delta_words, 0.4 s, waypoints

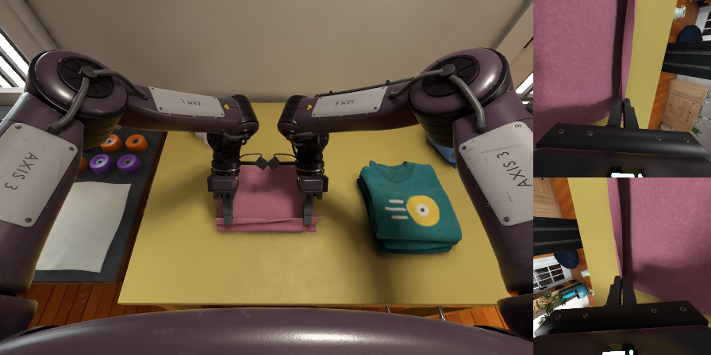R 102 600 272, 0 75 -66, 0 66 75, 3. L -98 599 272, 0 76 -65, 0 -65 -76, 4. Base. Head 0 56. Camera 1417, 0 83 55, 100 0 0

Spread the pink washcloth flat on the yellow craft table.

R up 25 away 7 tipaway 4 close 3 L left 1 up 24 away 7 tipaway 4 close 4 B500500500
